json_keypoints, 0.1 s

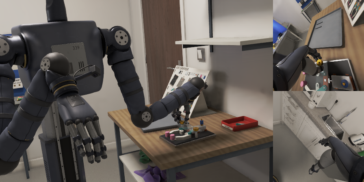R 469 -134 262, 0 0 -100, 100 0 0, 96, tips 15 -12 123, 21 106 124, 4 106 125, -13 107 122, -28 104 102. L 97 556 69, 0 1 -100, 98 18 1, 21, tips 15 -28 124, 24 -65 125, 6 -64 126, -10 -40 66, -22 -39 59. Base. Camera 1059 -403 524, -79 57 -20, 60 80 -9
{"right": {"points": [469.3, -133.7, 382.1, 411.2, -133.7, 262.2, 527.2, -133.7, 262.1], "thumb": [15.0, -11.9, 123.1], "index": [21.1, 105.6, 124.2], "middle": [4.0, 106.2, 125.3], "ring": [-12.5, 106.7, 121.6], "little": [-28.1, 104.3, 102.2]}, "left": {"points": [96.2, 554.7, 189.1, 117.1, 559.3, 69.2, 76.3, 552.0, 69.0], "thumb": [15.0, -27.7, 124.4], "index": [23.6, -64.6, 125.2], "middle": [6.4, -63.7, 126.0], "ring": [-9.7, -40.1, 66.3], "little": [-21.7, -39.0, 59.3]}, "base": [0.0, 0.0, 0.000]}

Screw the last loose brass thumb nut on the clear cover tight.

{"right": {"points": [469.2, -133.5, 382.2, 411.2, -133.5, 262.2, 527.2, -133.5, 262.2]}, "left": {"points": [96.3, 554.8, 189.0, 115.1, 558.4, 69.1, 78.5, 553.0, 68.9], "thumb": [15.0, -29.2, 124.4], "index": [23.6, -60.1, 125.2], "middle": [6.4, -64.1, 124.8], "ring": [-9.8, -40.3, 65.8], "little": [-21.5, -39.1, 59.4]}, "base": [0.0, 0.1, 0.000]}
